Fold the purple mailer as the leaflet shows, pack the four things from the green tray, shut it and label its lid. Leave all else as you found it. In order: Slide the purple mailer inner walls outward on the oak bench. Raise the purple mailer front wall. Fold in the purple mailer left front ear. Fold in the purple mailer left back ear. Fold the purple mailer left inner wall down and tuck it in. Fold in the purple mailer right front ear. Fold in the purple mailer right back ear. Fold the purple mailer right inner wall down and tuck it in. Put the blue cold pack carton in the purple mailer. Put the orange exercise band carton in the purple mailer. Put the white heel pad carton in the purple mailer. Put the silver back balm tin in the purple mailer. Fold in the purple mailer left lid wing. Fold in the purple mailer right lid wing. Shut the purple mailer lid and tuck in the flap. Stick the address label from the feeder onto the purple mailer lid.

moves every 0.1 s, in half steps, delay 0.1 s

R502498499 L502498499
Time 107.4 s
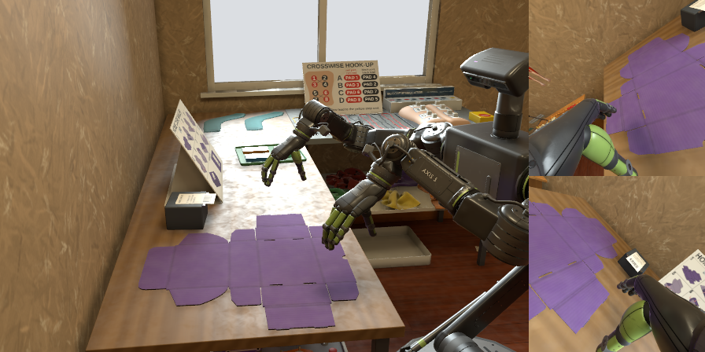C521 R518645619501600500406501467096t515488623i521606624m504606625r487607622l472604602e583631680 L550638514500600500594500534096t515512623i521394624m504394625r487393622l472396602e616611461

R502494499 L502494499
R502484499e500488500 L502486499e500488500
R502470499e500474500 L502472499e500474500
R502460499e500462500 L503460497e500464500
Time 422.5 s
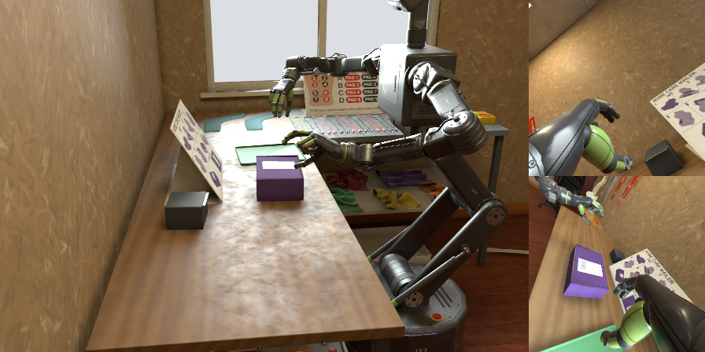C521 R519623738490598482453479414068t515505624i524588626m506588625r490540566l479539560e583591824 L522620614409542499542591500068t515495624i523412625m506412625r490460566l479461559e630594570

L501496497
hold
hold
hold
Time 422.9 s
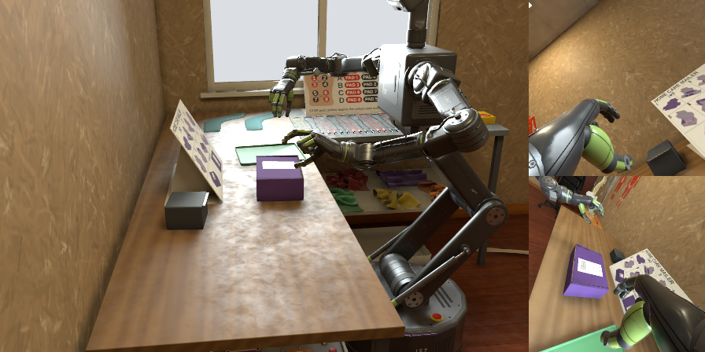C521 R519623738490598482453479414068t515505624i524588626m506588625r490540566l479539560e583591824 L522620613409542499542591500068t515495624i523412625m506412625r490460566l479461559e631593569

hold
L503498501
hold
hold
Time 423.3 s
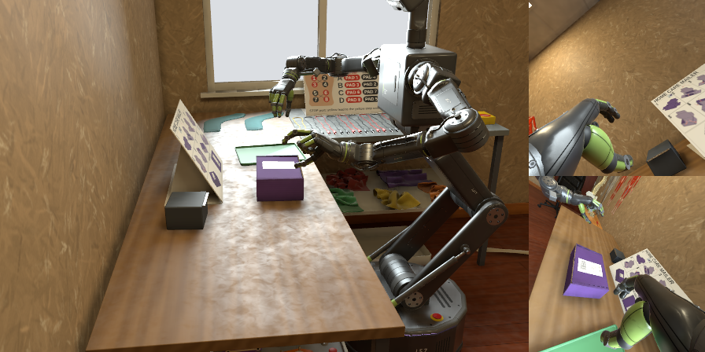C521 R519623737490598482453479414068t515505624i524588626m506588625r490540566l479539560e583591824 L522620613409542499542591500068t515495624i523412625m506412625r490460566l479461559e631593569

done
